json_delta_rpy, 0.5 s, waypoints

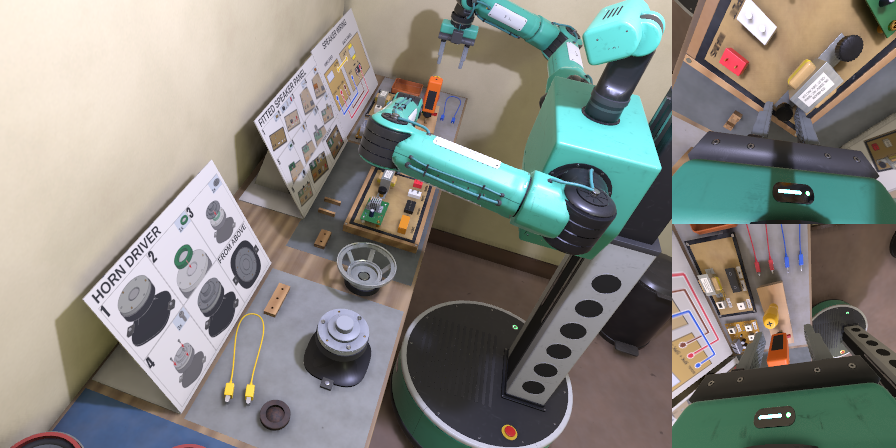R 404 -521 255, -1 0 -100, -100 -2 1, 58. L 477 -157 50, 0 0 -100, 87 50 0, 33. Base. Camera 371 1124 950, 14 -73 -67, -95 -29 12

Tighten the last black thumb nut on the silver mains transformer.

{"right": {"position": {"x": 0.1, "y": 0.0, "z": 0.0}}, "left": {"position": {"x": -0.5, "y": 0.1, "z": 25.9}, "rotation": {"roll": 0.1, "pitch": -0.1, "yaw": 12.1}, "grip": 0.27}}
